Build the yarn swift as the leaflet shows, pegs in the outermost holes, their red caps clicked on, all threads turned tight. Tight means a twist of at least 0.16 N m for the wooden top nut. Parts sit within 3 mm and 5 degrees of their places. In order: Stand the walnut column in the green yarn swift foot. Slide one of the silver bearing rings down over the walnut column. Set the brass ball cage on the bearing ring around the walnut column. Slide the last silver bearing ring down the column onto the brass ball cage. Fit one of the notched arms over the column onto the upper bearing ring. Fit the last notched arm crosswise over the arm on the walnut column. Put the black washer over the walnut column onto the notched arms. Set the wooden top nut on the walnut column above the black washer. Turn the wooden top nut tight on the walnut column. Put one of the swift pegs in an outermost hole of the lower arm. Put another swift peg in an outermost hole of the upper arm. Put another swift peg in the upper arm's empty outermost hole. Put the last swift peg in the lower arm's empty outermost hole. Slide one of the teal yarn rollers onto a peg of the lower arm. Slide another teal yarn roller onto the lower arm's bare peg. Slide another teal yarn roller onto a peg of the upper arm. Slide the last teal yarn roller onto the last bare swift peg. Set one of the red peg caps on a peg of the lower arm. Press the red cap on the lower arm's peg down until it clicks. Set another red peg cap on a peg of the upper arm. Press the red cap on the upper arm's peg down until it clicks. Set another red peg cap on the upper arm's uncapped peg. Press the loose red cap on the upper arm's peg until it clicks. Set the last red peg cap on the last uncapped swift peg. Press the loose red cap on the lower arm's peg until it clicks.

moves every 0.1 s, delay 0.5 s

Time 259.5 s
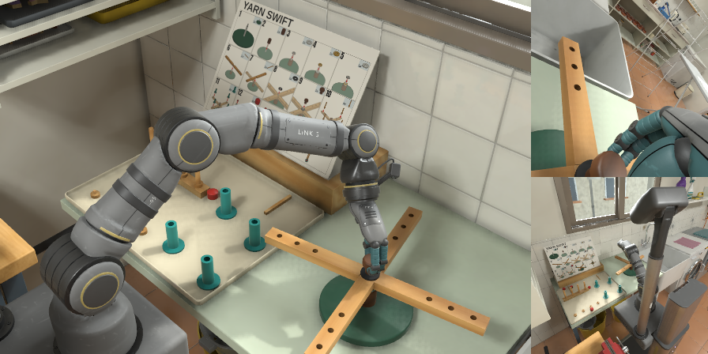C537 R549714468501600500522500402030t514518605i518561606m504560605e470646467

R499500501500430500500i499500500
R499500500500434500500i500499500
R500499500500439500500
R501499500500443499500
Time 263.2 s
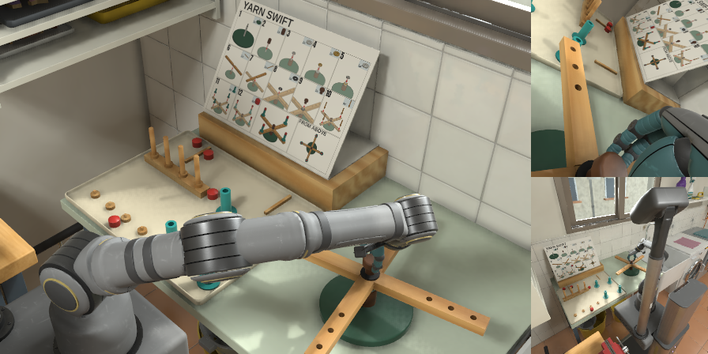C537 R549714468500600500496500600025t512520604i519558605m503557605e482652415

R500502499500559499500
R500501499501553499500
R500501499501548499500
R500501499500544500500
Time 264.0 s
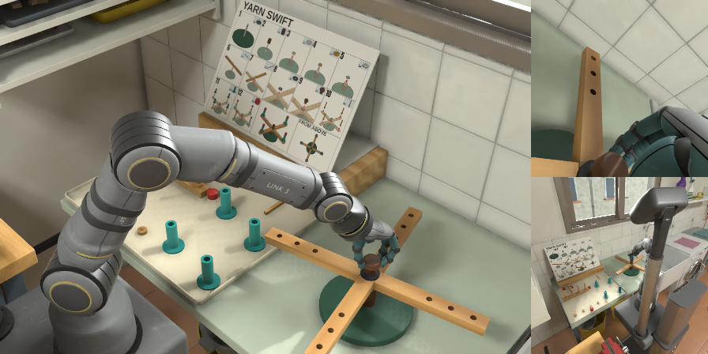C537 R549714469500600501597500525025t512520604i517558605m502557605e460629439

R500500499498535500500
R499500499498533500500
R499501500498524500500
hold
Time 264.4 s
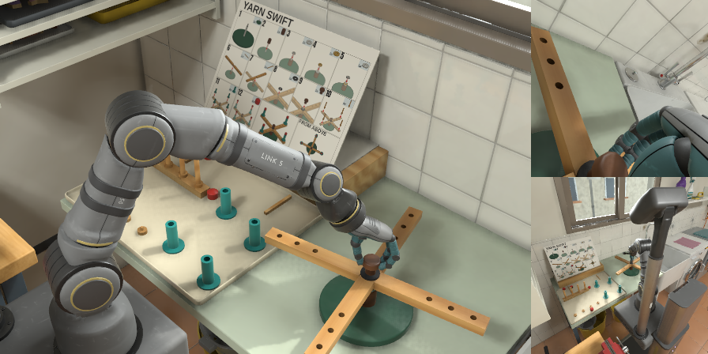C537 R549714469500600502599501484025t513521604i517559605m502557605e457629449

R499500499499506500500
hold
hold
hold
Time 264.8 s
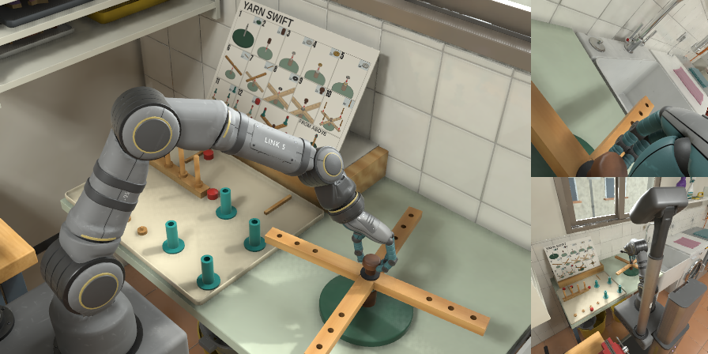C537 R549714469500600501587500452025t512520604i517558605m502557605e458632456

R499501499499505501500
R499501499499510501500
R499501499499514501500
R499501499499515501500
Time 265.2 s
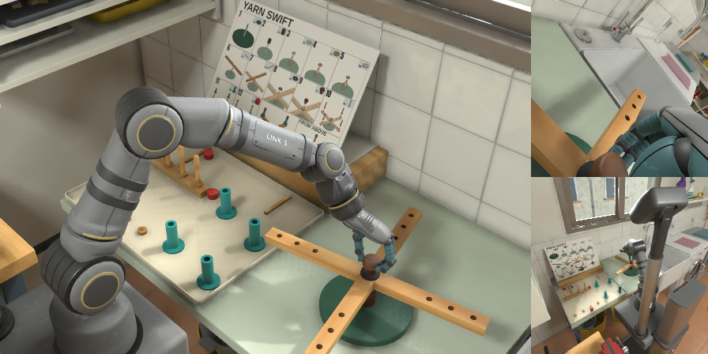C537 R549714469501600501585500447025t511520604i517558605m502557605e459632457

R499500499499512501500
hold
hold
hold
Rt508529489
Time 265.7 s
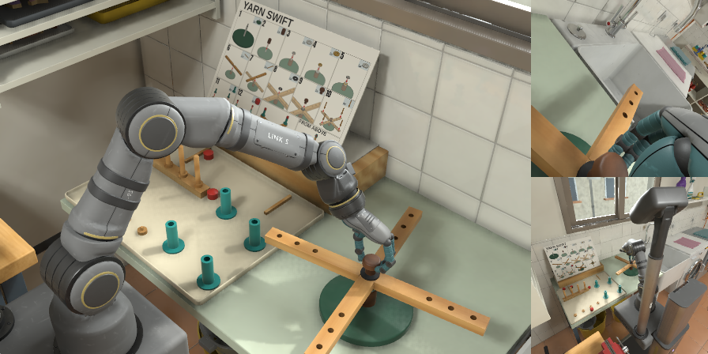C537 R549714469501600502580500439025t511521604i517558605m502557605e460633458

hold
hold
R499501499498505501500
R499501499498510501500
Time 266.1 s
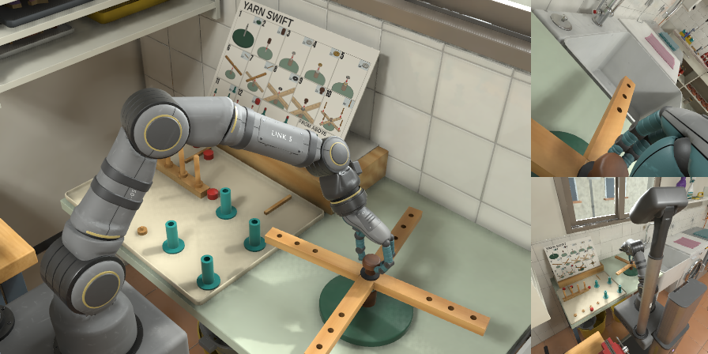C537 R550714469501600502574501433025t509521604i518558605m502558605e460634459

R499501499499514501500
R499501499499515501500
R498501499499512501500
hold
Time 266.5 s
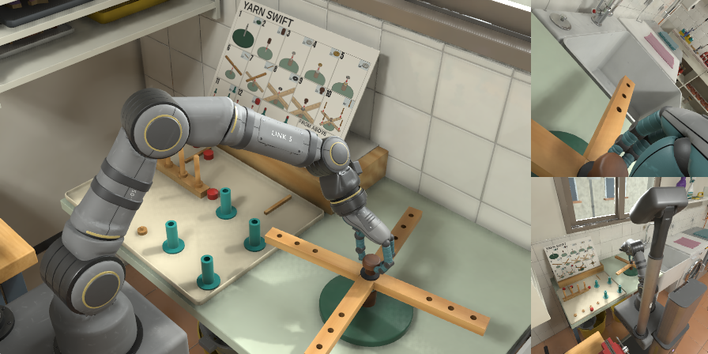C537 R550714469501600502574501433025t510520604i518558605m502558605e460634460

hold
Rt509530489
hold
hold
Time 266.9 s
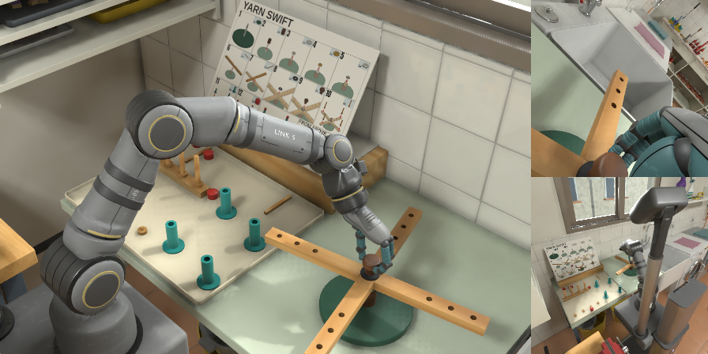C537 R549714468501600501565500424025t510520604i517558605m503557605e462637462

R500501500500505500500
R500501500500510500500
R500501500500514500500
R500501500500515500500
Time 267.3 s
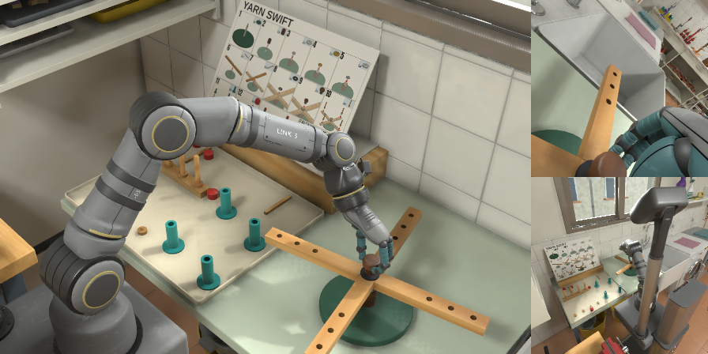C537 R549714468500600500562500421024t510520604i517558605m502556605e462637462

R500501500500512501500t510530489i499479493m501491497
hold
hold
Rt511530488m501492497
hold
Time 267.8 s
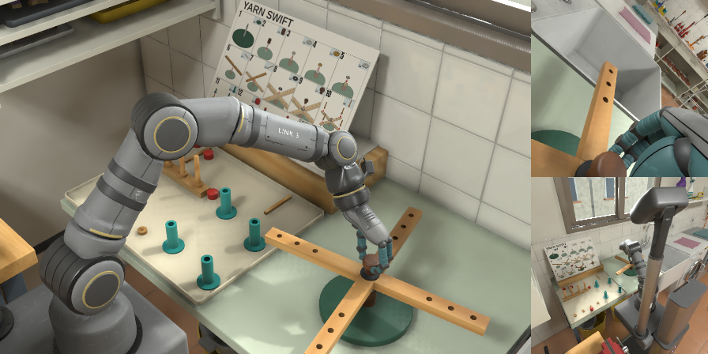C537 R549714468501600501554500416024t509520604i518558605m503556605e464639464

hold
R501501501500504500500
R501501501500508500500
R501501501500512500500
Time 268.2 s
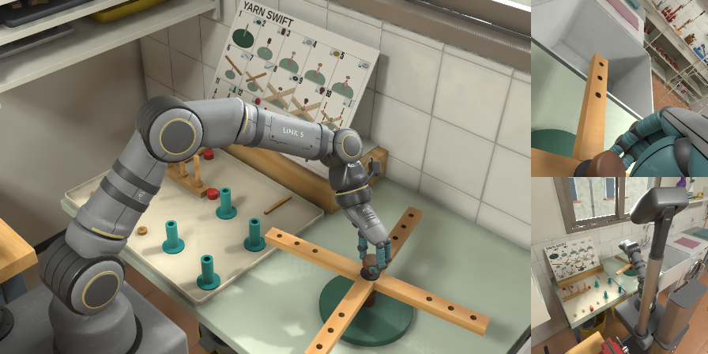C537 R549714468500600501547500412024t510520604i517558605m503556605e465640465

R501501501500513500500
Rt512530488
hold
hold
hold
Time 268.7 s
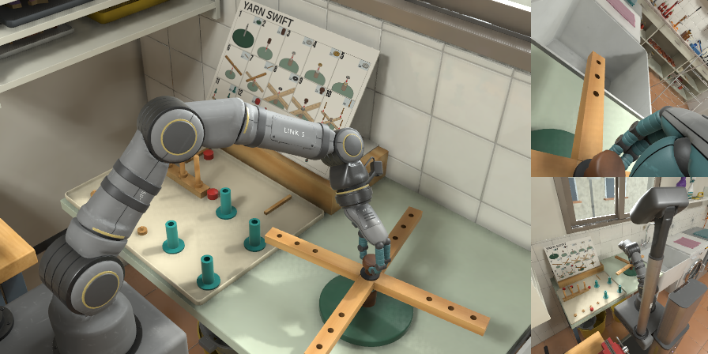C537 R549714468500600500542500409024t510521604i517558605m503556605e466641465

Rt510523493i500483495m500496499
Rt504508499i500494499m500499500
Rt500499500i500501500m500501500
Rt500499500m500501500
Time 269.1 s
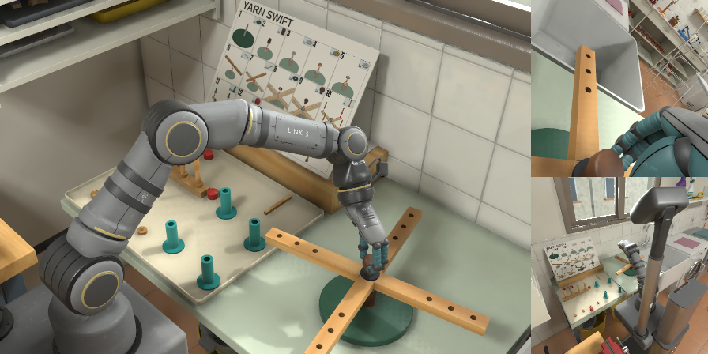C537 R548714468500600500535500406023t510521604i517558605m503554604e467643466

R502501502t501499500i500502500m500502500
Rt501498500i500502500m500502500
Rt502494500i500505500m500506500
Rt503491499i500510499m500511500
Rt502494500i500507500m501512500
Rt502497500i501502500m500506500
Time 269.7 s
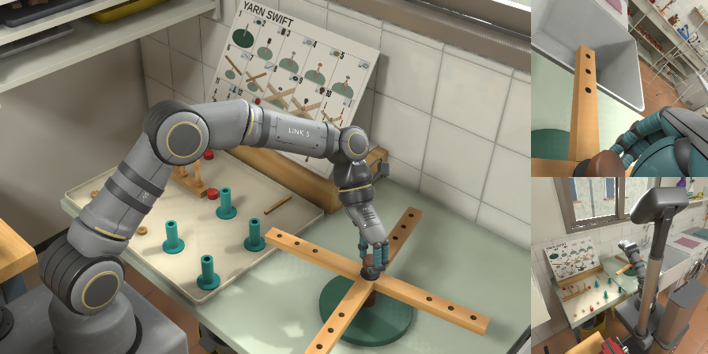C537 R549714468501600500534500406028t509518604i517561606m503557605e467643466

R500498500m500501500
R500491500t501501500
R499482501
R493476507500499500500
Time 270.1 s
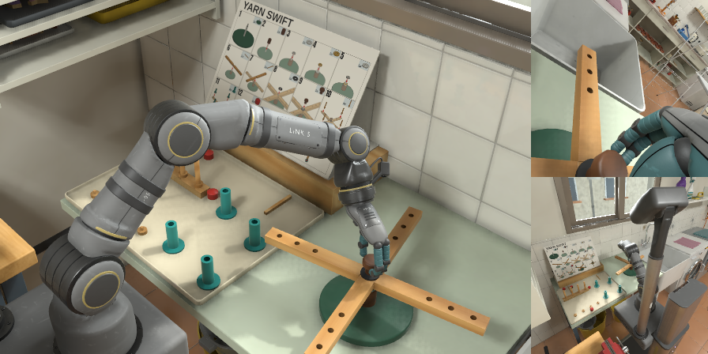C537 R549714468500600500534500406044t512511604i517569605m503567605e467643466

R485474515500497500500t500503500i500497500m500498500
R472476529500491500500t500505500i500495500m500495500
R462481541500484500500i500495500
R453486549500479500500t500504500i500494500m500496500
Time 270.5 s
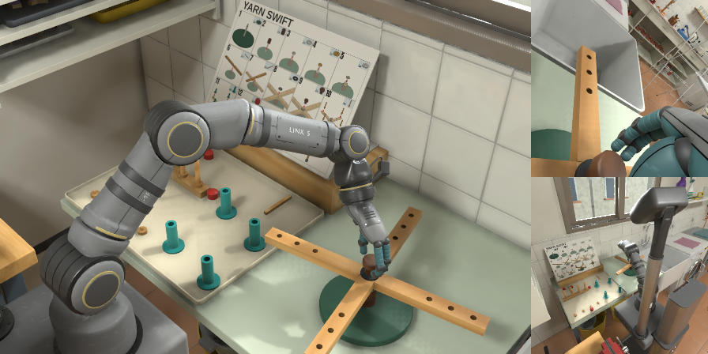C537 R549712469500600500534500406044t513511604i518567606m503568605e467642466

R449491553500477500500t500504500i500495500m500496500
R448495554499476501500m500496500
R447498555499476501500i500497499m500499500
R447500555500475501500t501511498i499492498m500497499
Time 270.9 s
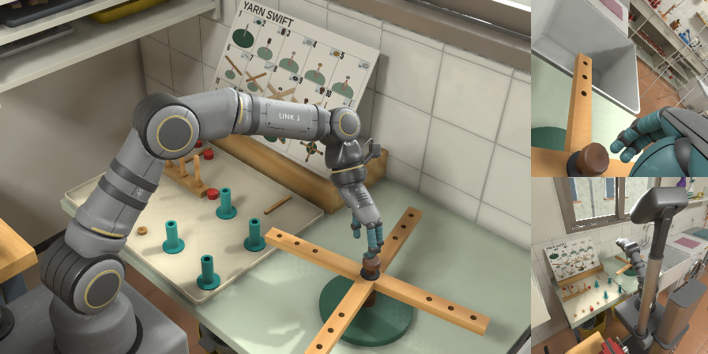C537 R542705475501600501541500409036t513515604i518564606m503564605e460637465

R447501556500475500500t500501500i500499500m500500501
R447502555500475500500t501511498i500494499m500496500
R447503556500476500500t499496501i500504501m500500501
R447504555500476501500
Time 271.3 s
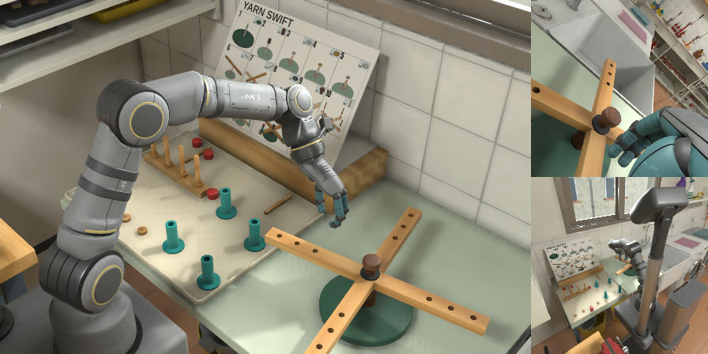C537 R527703492501600500562500422028t513518604i518559605m503560605e450632464

R447505555500476501500i500505501m500501500
R448506555500475501500
R448507555501475500500t500499500
R448508555501475500500
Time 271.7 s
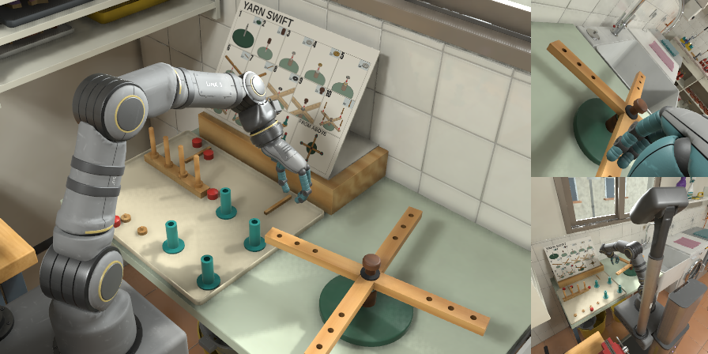C537 R510703509501600500581499441017t513526603i518554605m503558605e443629463

R448509554501476500500
R448511554500476501500
R448512554500476501500
R450514553500476501500
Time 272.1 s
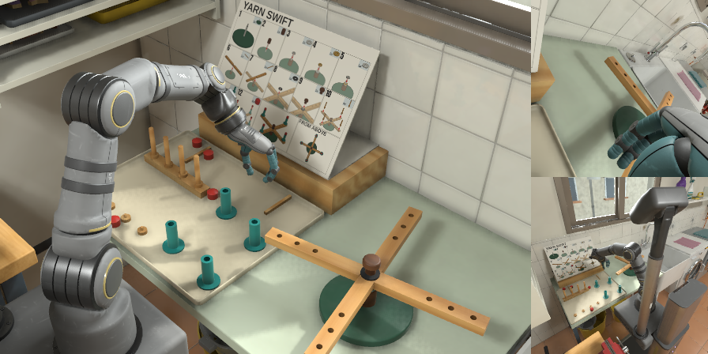C537 R494705526500600500593500464026t512520605i518558605m503559605e439630466

R453516549500478500500
R461516540501484500500
R471515530
R483510518
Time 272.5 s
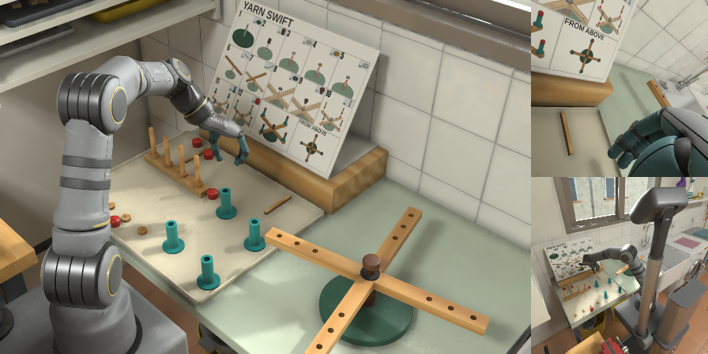C537 R478708543500600500599500489026t513520604i518558605m503559605e435633471

hold
hold
R500500500
hold
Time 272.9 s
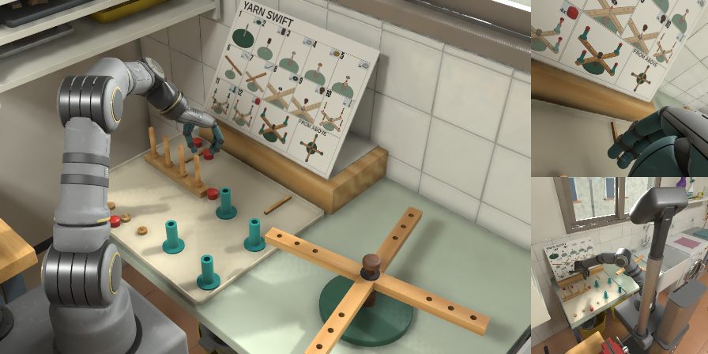C537 R464713556500600500600500508026t513520604i518558605m503559605e432638478

hold
hold
hold
R502499499
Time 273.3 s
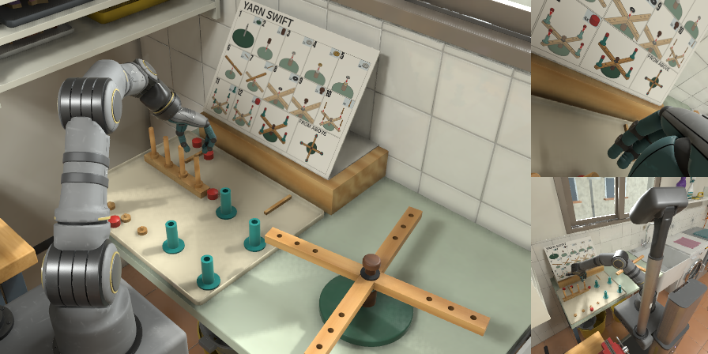C537 R462714559500600501600500509026t513520604i518558605m503559605e431639480

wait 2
R501508499
R501516499499500500500
R500526499e504508508
R500529500t500503500i500497500m500497500e504510509
R501527500t500505500i500494500m500495500e503509508
R501522500
R501514499t500504500i500494500m500495500
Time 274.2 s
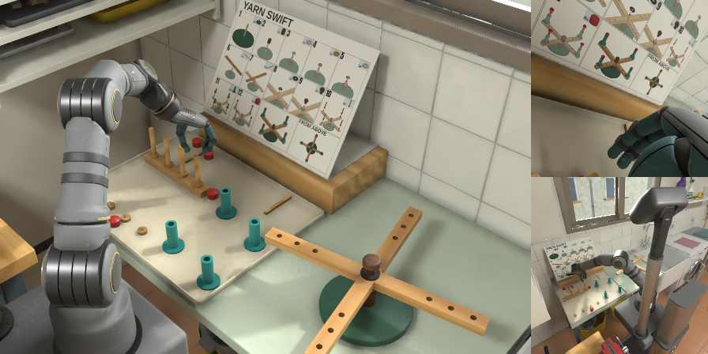C537 R462716558500600500600500509026t513520604i518558605m503559605e431640480

Rt500504500i500494500m500495500
Rt500504500i500494500m500495500
Rt500504500i500494500m500495500
Ri500495500m500495500
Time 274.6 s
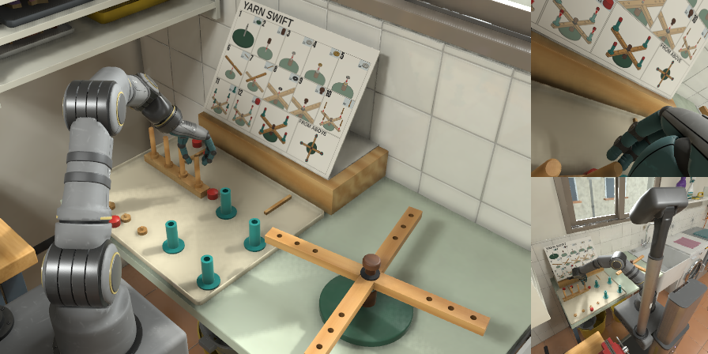C537 R462724559500600500600500509018t513524604i518554606m503555605e432643483

Rt500499500i500499499m500495500
Rm500495500
Rt500503499i500496499m500500499
Rt501509498i500493499m500500499
